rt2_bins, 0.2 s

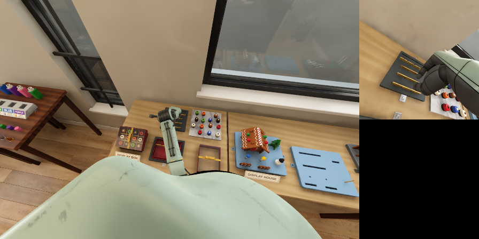R 441 463 95, 2 1 -100, 90 43 2, 5, tips 19 39 148, 21 73 150, 8 53 88, -13 48 79. Base. Head 44 56. Camera 81 49 915, 40 39 -83, 69 -72 0

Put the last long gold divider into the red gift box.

0 158 148 125 128 129 126 245 128 128 128 128 128 128 128 128 129 128 128 128 128 128 128 128 128
